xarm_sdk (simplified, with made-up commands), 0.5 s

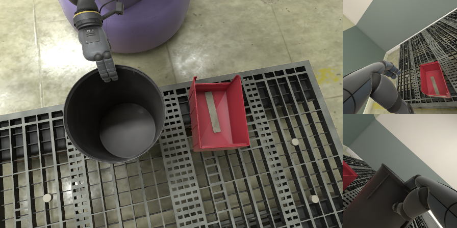R 447 -338 404, 51 -23 -83, 75 -36 56, 0, tips 17 31 105, 26 44 107, 7 44 107. L 536 -25 613, 0 0 -100, -100 0 0, 83, tips 17 11 104, 26 -92 107, 7 -92 107. Camera 707 -407 960, -15 22 -96, 64 77 7
right.set_servo_cartesian([447.4, -338.2, 404.3, 145.8, -0.8, 64.9])
right.set_gripper_position(0)
right.move_thumb(16.9, 30.9, 104.9)
right.move_index(26.3, 44.3, 106.6)
right.move_middle(7.2, 44.4, 106.6)
left.set_servo_cartesian([535.8, -24.5, 613.4, -180.0, 0.0, -90.0])
left.set_gripper_position(850)
left.move_thumb(16.8, 10.8, 104.2)
left.move_index(26.3, -91.8, 106.5)
left.move_middle(7.2, -91.8, 106.5)

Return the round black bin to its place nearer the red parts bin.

right.set_servo_cartesian([486.0, -321.0, 395.1, 146.2, -1.1, 48.1])
right.move_thumb(20.0, 56.6, 92.4)
right.move_index(26.3, 25.7, 94.5)
right.move_middle(7.2, 33.7, 100.5)
left.set_servo_cartesian([535.7, -24.5, 613.5, -180.0, 0.0, -90.1])
